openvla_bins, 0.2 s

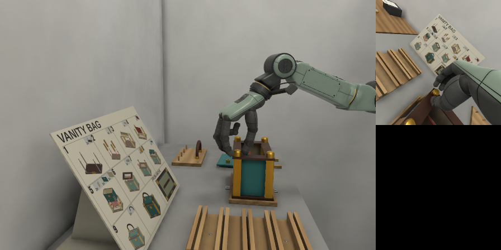R 139 68 816, 0 98 19, -99 3 -15, 27, tips 19 33 149, 31 79 150, 8 79 150, -13 48 79. Base. Camera 373, -1 -98 -18

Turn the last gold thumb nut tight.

128 129 128 128 79 119 60 128 128 128 128 128 128 128 128 128 128 128 128 128 128 128
